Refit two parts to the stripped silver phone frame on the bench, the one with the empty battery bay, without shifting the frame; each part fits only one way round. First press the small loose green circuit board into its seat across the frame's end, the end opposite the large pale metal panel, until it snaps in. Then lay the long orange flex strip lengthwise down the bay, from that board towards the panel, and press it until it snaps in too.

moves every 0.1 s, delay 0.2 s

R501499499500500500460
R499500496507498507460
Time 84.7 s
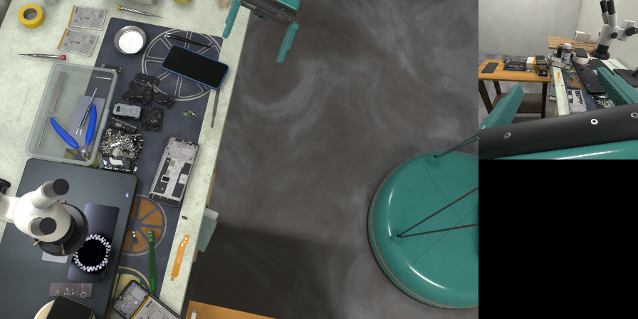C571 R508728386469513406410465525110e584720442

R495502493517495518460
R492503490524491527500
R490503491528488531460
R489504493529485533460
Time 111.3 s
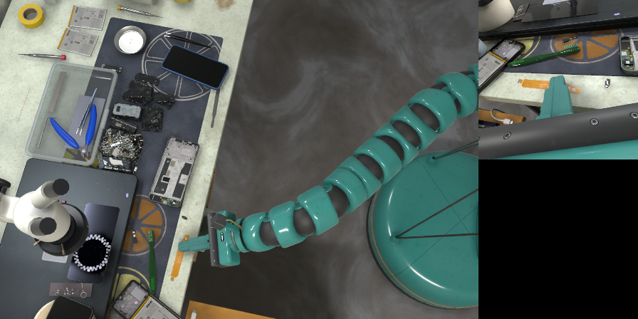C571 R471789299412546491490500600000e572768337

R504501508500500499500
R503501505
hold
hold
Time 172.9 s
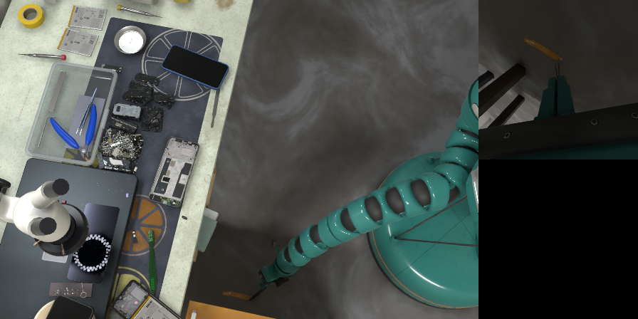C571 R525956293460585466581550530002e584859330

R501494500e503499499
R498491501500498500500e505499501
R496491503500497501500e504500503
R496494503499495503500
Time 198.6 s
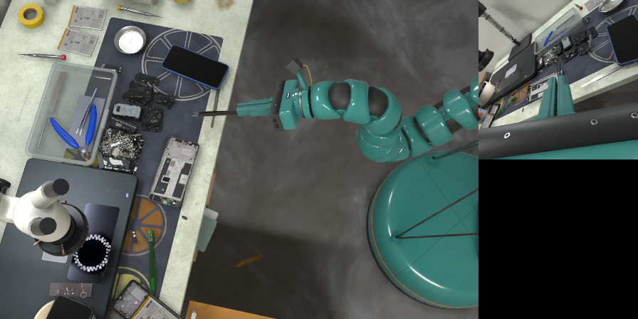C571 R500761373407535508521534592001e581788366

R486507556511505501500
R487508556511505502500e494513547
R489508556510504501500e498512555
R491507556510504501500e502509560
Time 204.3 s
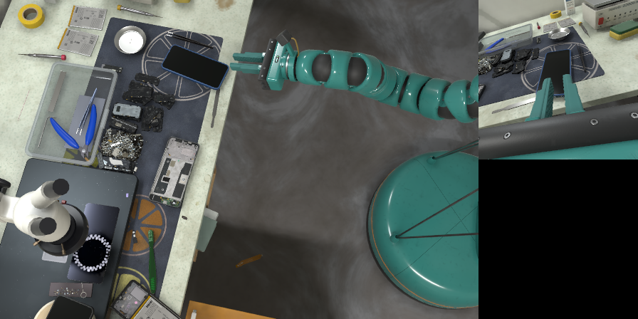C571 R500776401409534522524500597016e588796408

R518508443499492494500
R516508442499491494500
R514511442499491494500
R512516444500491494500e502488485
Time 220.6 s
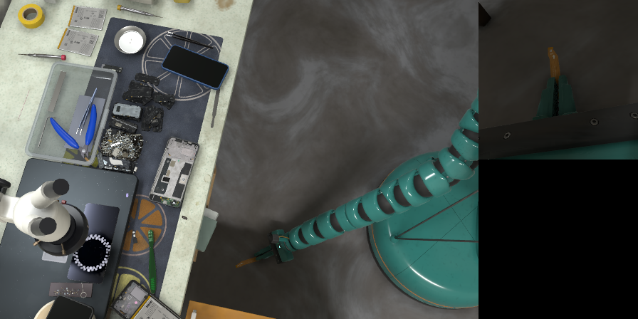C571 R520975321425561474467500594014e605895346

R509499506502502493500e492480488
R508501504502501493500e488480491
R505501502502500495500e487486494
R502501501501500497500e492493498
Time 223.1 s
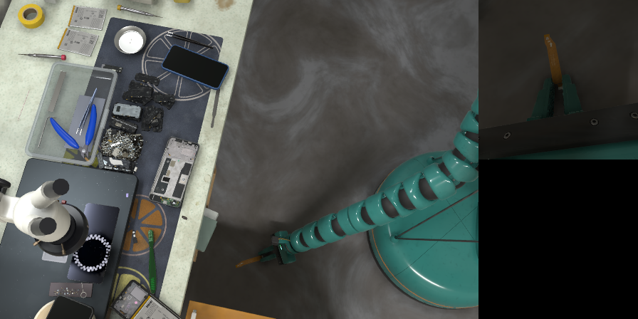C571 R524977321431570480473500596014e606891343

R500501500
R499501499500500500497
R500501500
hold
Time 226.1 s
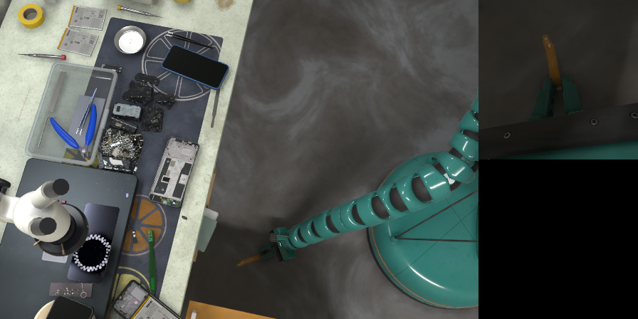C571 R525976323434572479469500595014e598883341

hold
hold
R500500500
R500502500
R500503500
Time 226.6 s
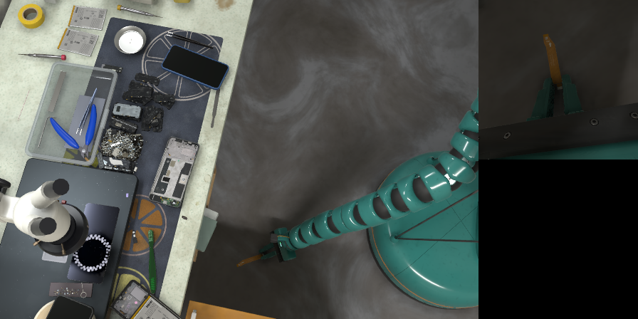C571 R525976323434572479470500595014e599884341

R500502500
R500501500
hold
hold
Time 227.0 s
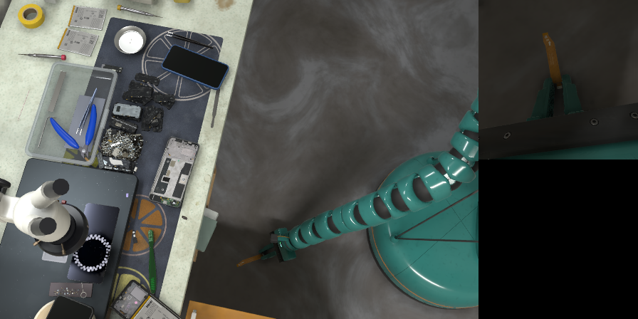C571 R525977323434572479469500595014e600885341

hold
R499500500500501500497
hold
hold
R500500500500500500497
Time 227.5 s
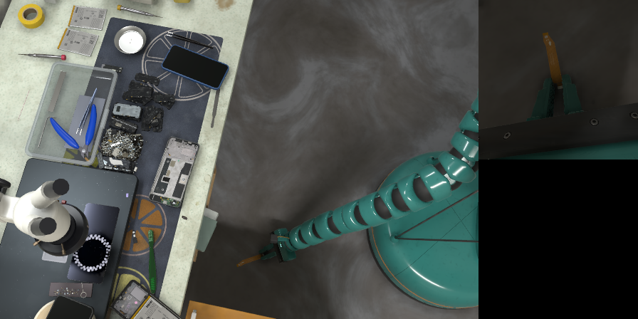C571 R525977323434572479470500595011e600885341

hold
R500500500500499500497
hold
hold
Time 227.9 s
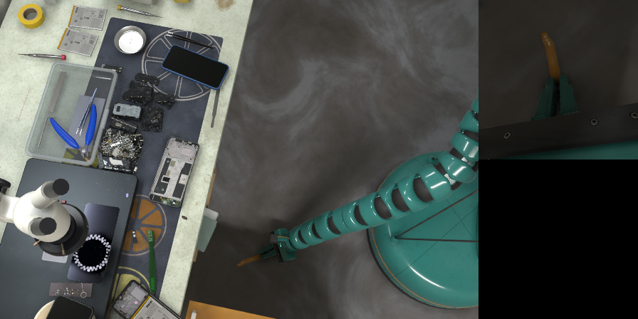C571 R525977323434572479470500595000e600885341

hold
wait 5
R500498500500500501514
R500496500
R499495499500500500500
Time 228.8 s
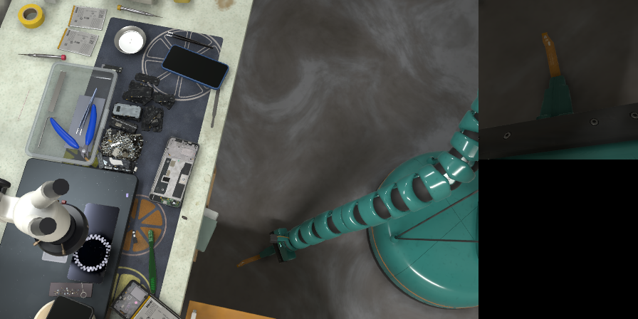C571 R525977323434572479470500595000e600885341

R498497499500499500500
R498499499
R499500500
hold
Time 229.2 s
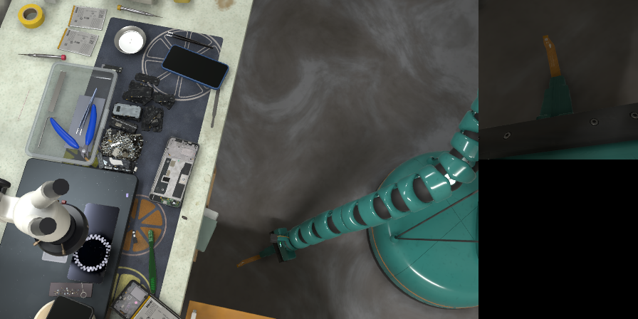C571 R525976323434572478469500595000e599884341

hold
hold
hold
hold
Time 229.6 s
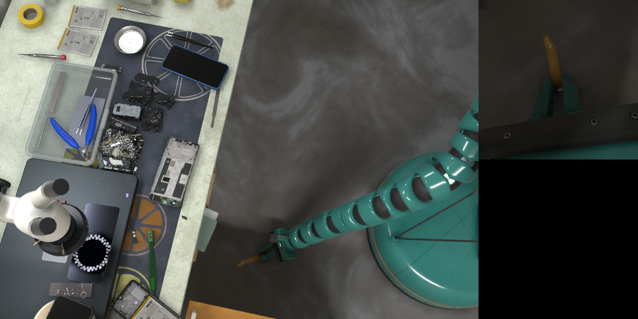C571 R524976323434572478469500595014e599884341

R500501500
R501502500
R501503501
R500502501
R500501501
R500501500
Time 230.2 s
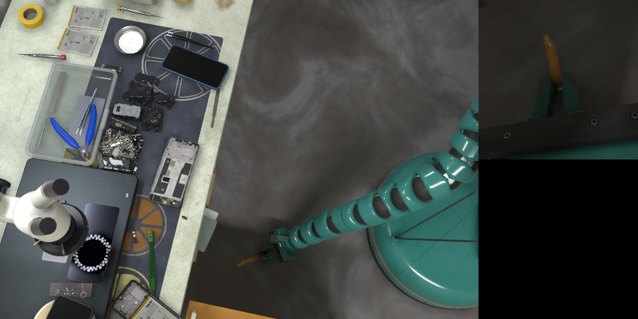C571 R525977323434572478469500595014e599886342

hold
hold
R500501500500500499493
hold
R500501500500500500500
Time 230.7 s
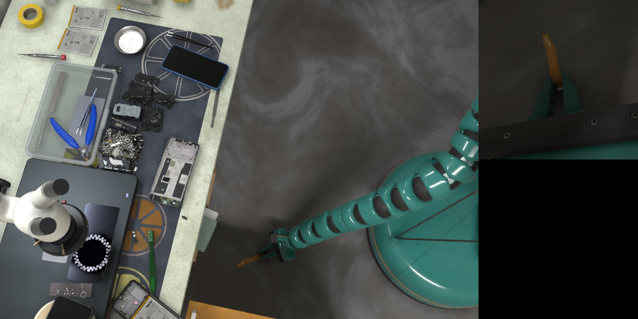C571 R525977323434572478469500595014e599885342

hold
hold
R501501501500500500497
hold
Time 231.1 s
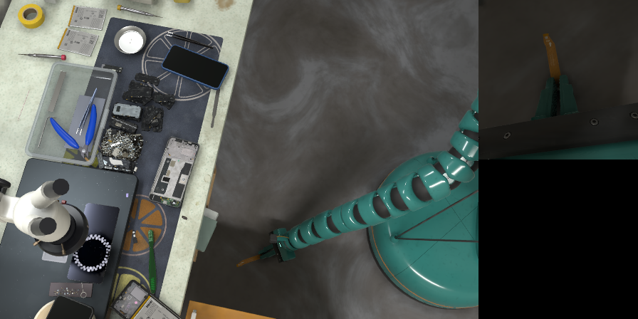C571 R524977323434572478469500595007e599886342

R500501501500500500507
hold
hold
R500501501501500499500
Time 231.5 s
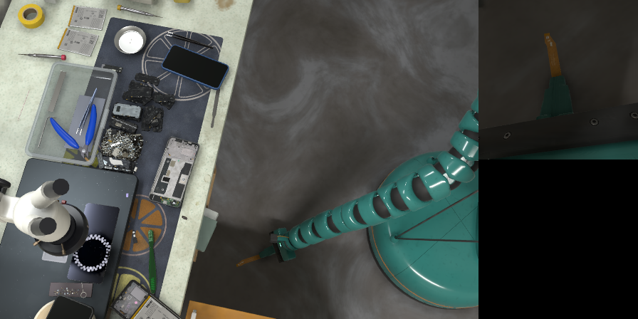C571 R525977323434571478468500595001e599886342

R500501501
hold
R500499500500500500500
hold
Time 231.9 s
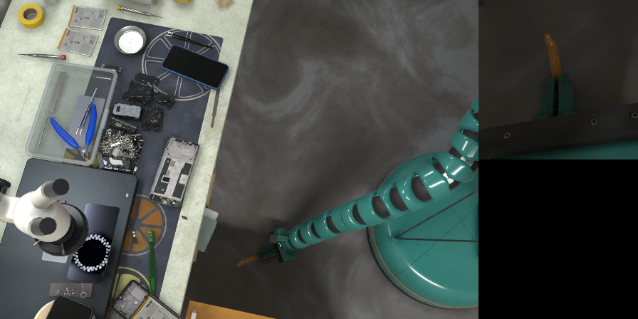C571 R525977323434572478468500595004e599885342

hold
hold
hold
R500497500500500500518
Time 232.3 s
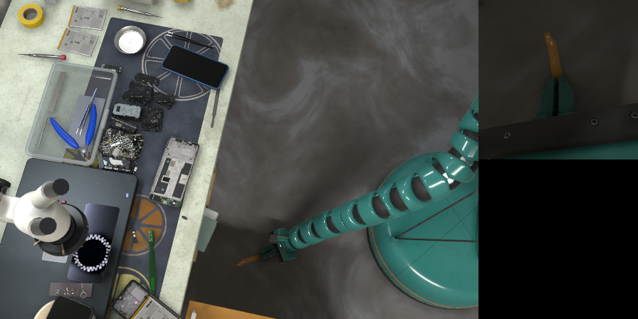C571 R525977323434572478468500595004e599885342

R500496500
R497495498
R494496497501500501500
R493498497
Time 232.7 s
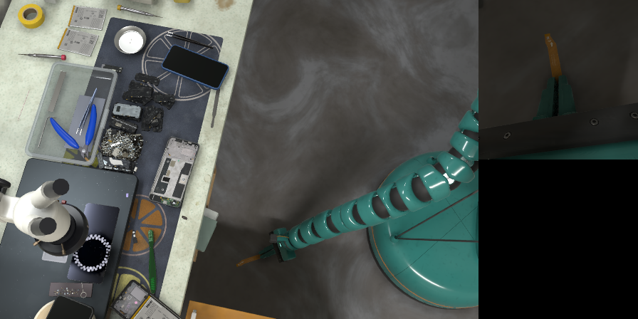C571 R524976323434572478468500595014e598884341

R494500497
R496501498
hold
hold
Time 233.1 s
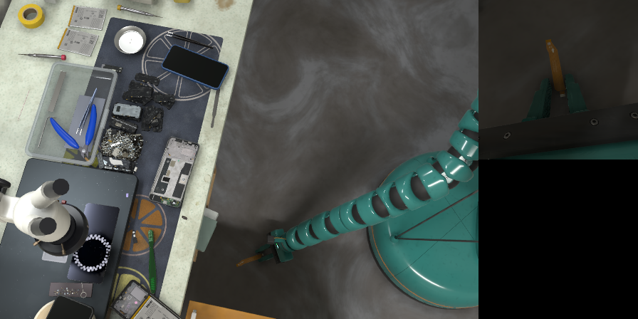C571 R522976322434572479468499595022e598886342

hold
hold
R499500499
R498501499
R498501499
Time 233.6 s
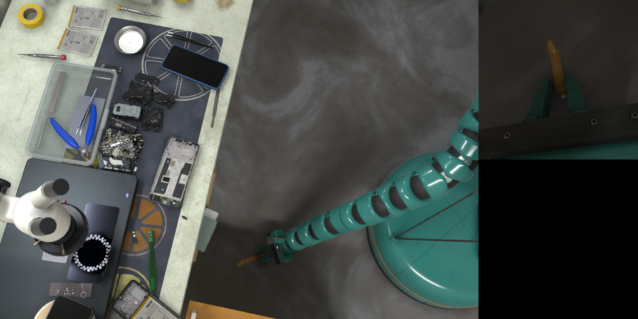C571 R522976321434572478468499595022e598886342

R499502501
R500502501
hold
R500501499
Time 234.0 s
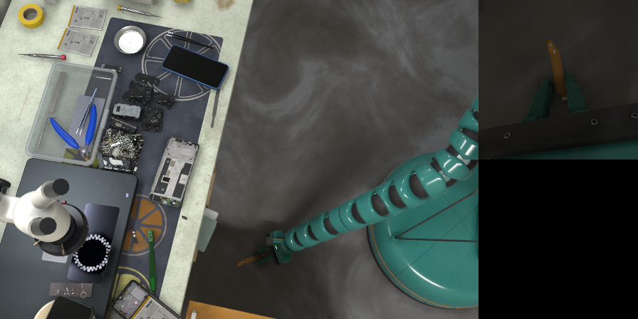C571 R521977321434572479468499595022e599888343

hold
hold
R500500500500500500497
hold
hold
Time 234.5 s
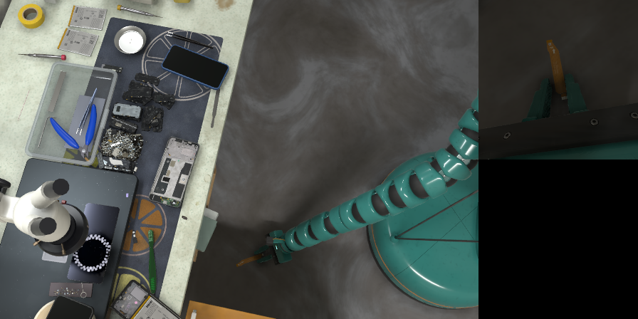C571 R521977321434572478468499595022e599888343

hold
R500500500500500500497
hold
R500500500500500500497
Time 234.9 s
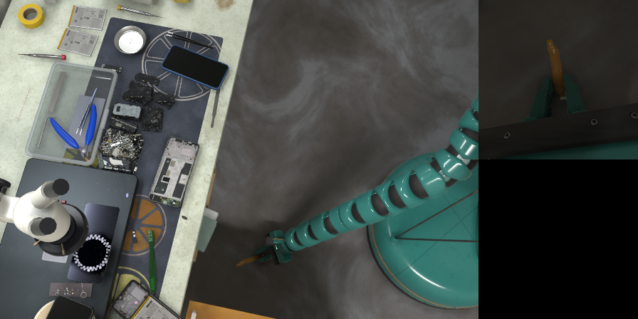C571 R521977321434572478468500595016e599888343

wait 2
R499500500501500500496
R499500500501500500509
R500500500500500500500
hold
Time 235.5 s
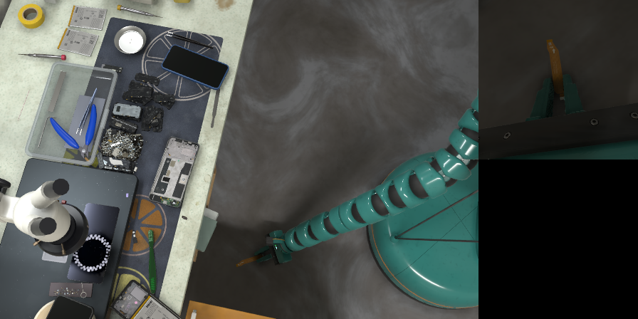C571 R521977321434572479468499595016e598888343

hold
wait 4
Re504506502
hold
hold
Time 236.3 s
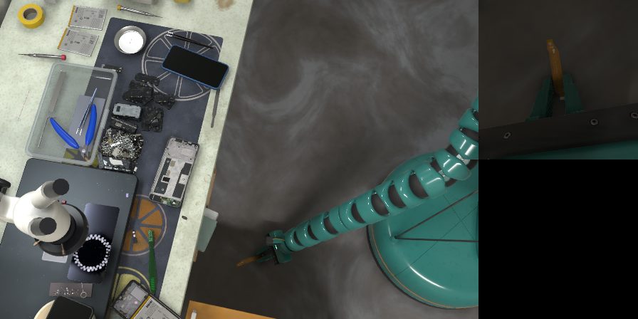C571 R521977321434572478468500595016e599889344

hold
Re503505503
R500500500
hold
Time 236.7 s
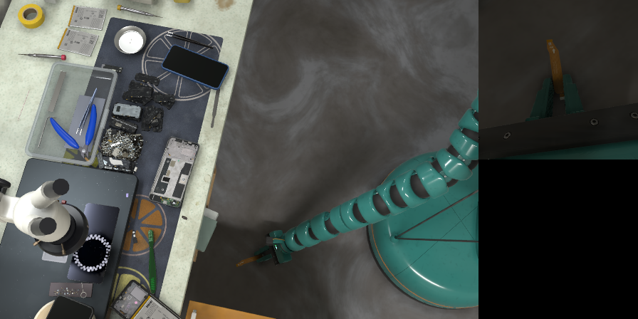C571 R521977321434572479468499595016e600890344

hold
hold
hold
Re503504501
hold
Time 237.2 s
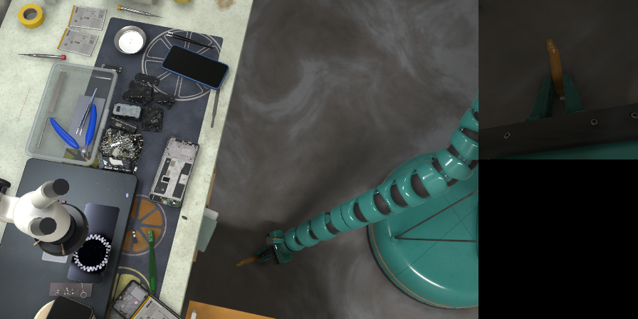C571 R521977321434572478468500595016e600890345

hold
R500498500
R500494500
R499487500501501498500e497484491
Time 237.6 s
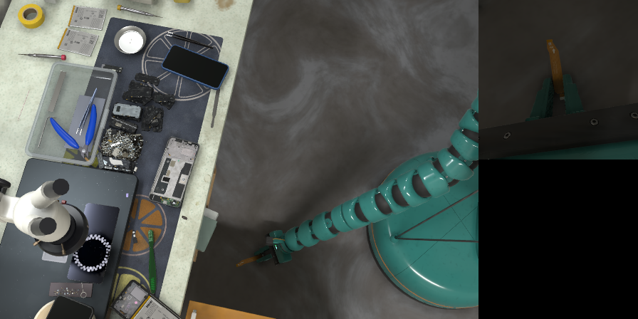C571 R521977321434572478468500595016e601891345

R499484500501502495500e491474488
R501487500500503492500
R501491501499505492500
R501493500499505491500
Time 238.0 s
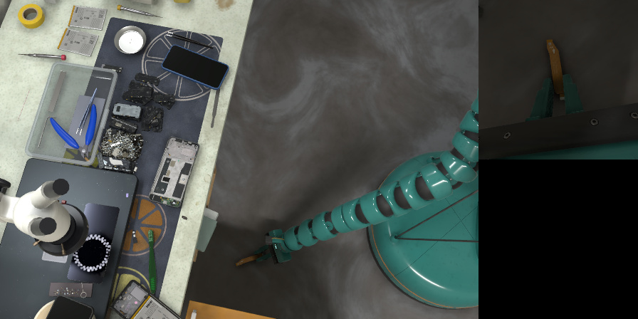C571 R521972321437575480470500595016e598882341

R501494500499505491500
R500492500499505491500
R501493500499505491500
R499491500499505492500
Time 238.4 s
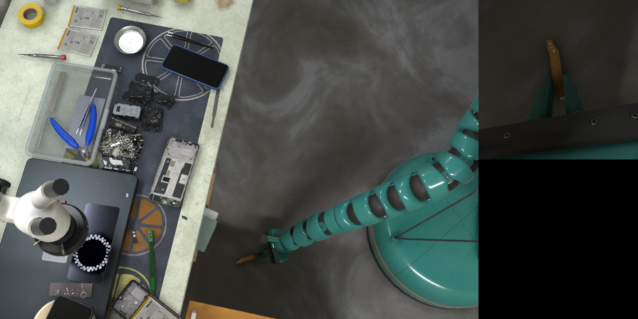C571 R521970322444581483477505597016e588872339

R498491501499505494500
R499492503499505495500
R500493505499506496500
R500493503498506496500
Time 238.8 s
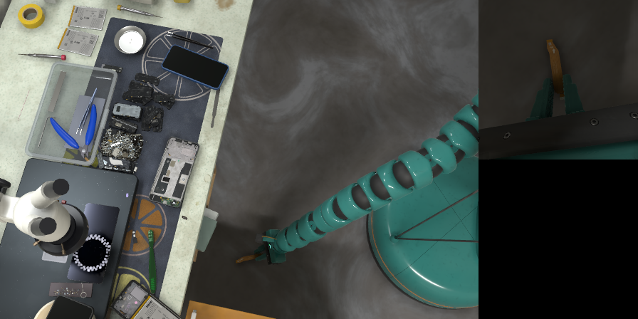C571 R521967321451586486485508599016e578863342

R501495502498505496500
R501496502498505495500
R501495502499506495500
R502495501498506495500
